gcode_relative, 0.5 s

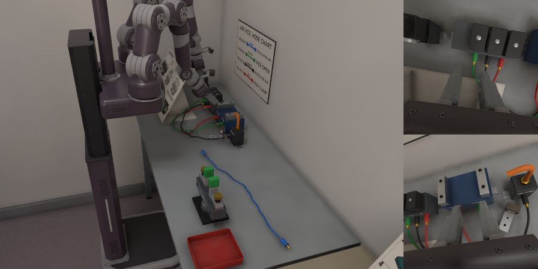R 409 47 183, 67 10 -74, 1 -99 -13, 30. L 425 324 180, 21 9 -97, 1 -100 -9, 30. Base. Camera -82 -1344 897, 25 81 -53, 96 -29 2

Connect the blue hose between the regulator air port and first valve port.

T1 G91 G1 X2.2 Y-3.8 Z-0.7 A0.2 B0.2 C-0.1 S30.4
T2 G91 G1 X2.4 Y-4.0 Z-0.2 A0.3 B-0.1 C0.0 S30.5
M100 (base) 46.5 -70.4 0.4
